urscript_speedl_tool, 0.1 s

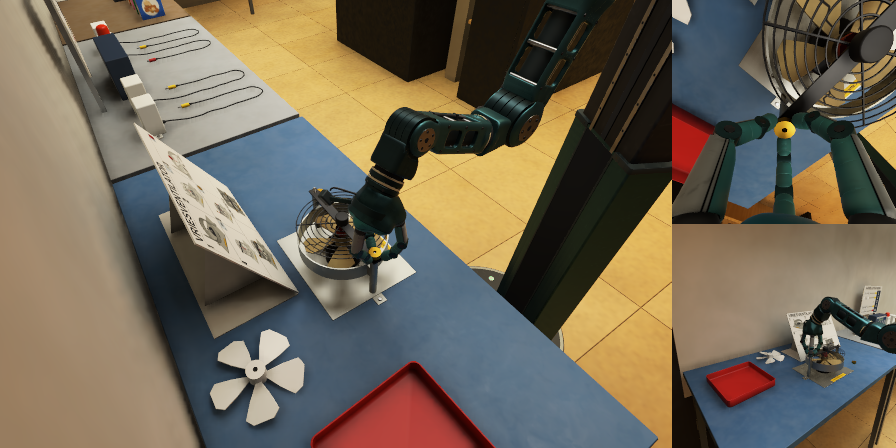R 51 582 481, 0 100 0, 73 0 69, 22, tips 0 -18 154, 17 10 153, -17 10 153. Base. Camera 717, -3 72 69, 100 4 0

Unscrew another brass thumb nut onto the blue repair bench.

speedl(in_tool([0.000, 0.000, 0.000, 0.00, 0.00, 0.00]), a=5)
rq_move(246)
set_thumb([0.000, 0.035, -0.018])
set_index([-0.045, -0.037, -0.033])
set_middle([0.049, -0.029, -0.032])
set_base([0.000, 0.000, 0.00])
